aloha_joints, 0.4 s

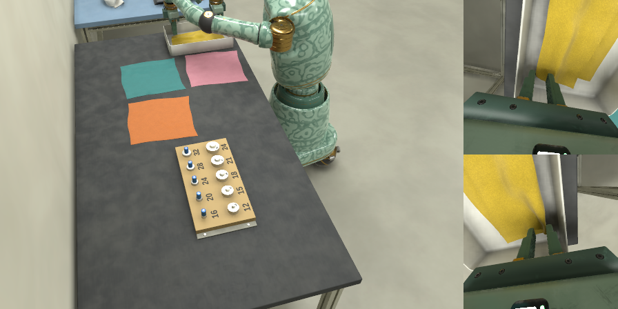R joints 108 32 -75 123 -131 129 24, 455 -104 43, 0 0 -100, 34 -94 0, 22. L joints 112 -8 -75 42 124 -126 -66, 657 -32 45, -1 0 -100, -34 94 0, 22. Torso joints 118. Base. Camera 229 1783 1078, 5 -69 -72, -100 -8 0
[1.955, -0.147, -1.304, 0.741, 2.165, -2.196, -1.147, 0.20, 1.884, 0.563, -1.303, 2.139, -2.295, 2.252, 0.424, 0.20, 0.118, 0.000, 0.000, 0.000]

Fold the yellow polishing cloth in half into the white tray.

[2.015, -0.123, -1.290, 0.765, 2.261, -2.283, -1.084, 0.20, 1.964, 0.523, -1.270, 2.105, -2.237, 2.307, 0.416, 0.20, 0.118, 0.000, 0.000, 0.000]
